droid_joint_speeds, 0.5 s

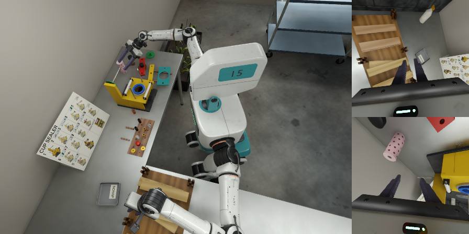R joints 89 92 -91 77 -53 46 -62, 540 -590 168, 76 23 -60, -42 89 -18, 68. L joints 130 74 -98 109 -87 90 -85, 484 379 307, 51 0 -86, 75 -50 44, 25. Torso joints 254. Base. Camera 231 449 1209, 1 -46 -89, -98 16 -9

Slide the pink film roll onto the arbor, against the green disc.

[-0.18, -0.08, -0.07, -0.42, 0.18, -0.11, 0.25, 0.49, 0.00, 0.00, 0.00, 0.00, 0.00, 0.00, 0.00, 0.80, 0.000, 0.000, 0.000, 0.000]
